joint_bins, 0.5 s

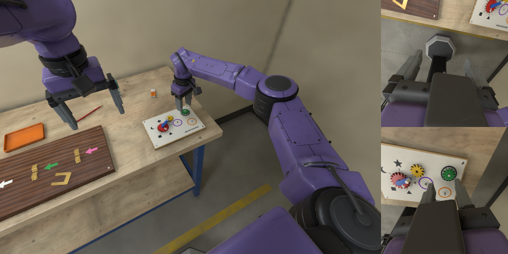R joints 91 35 81 57 64 100 151, 646 -290 72, 0 0 -100, 34 -94 0, 44. L joints 156 -4 36 81 16 -92 64, 478 13 312, 0 0 -100, 0 -100 0, 94. Torso joints 750. Camera 118 -37 612, 57 -31 -76, -48 -88 0

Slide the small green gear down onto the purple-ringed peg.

127 125 127 118 130 128 116 119 128 128 128 128 128 128 128 255 128
